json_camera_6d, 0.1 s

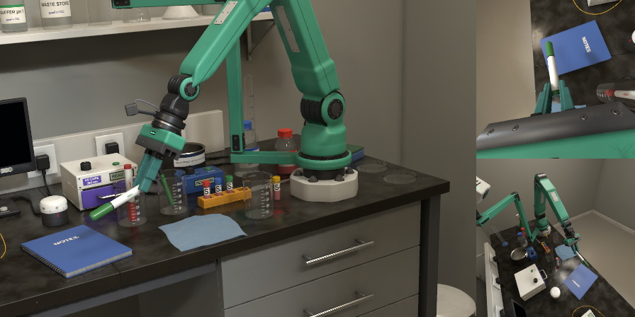R -199 54 1350, -39 92 -6, -58 -19 79, 15. Camera 1445, -5 -96 -27
{"arm": {"position": [-0.199, 0.054, 1.350], "rotation": [-0.711, -0.346, -0.612, -0.584, -0.193, 0.788], "gripper": 0.015}}

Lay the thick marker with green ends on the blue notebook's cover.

{"arm": {"position": [-0.240, 0.111, 1.344], "rotation": [-0.608, -0.555, -0.567, -0.570, -0.193, 0.799], "gripper": 0.000}}
